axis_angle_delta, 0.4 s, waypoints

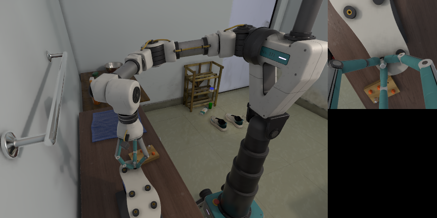R 555 7 170, -1 1 -100, 68 -74 -1, 10, tips 0 -11 199, 12 3 199, -7 8 198. Base. Camera 584 476 701, -24 -81 -54, -96 29 0

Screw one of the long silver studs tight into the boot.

position: 0.2 0.1 0.1; rotation: -0.40 -0.92 -0.07 0.2; gripper: 0.0; thumb: 0.0 1.0 -0.3; index: -1.5 -0.3 -0.5; middle: 0.8 -1.0 -0.4
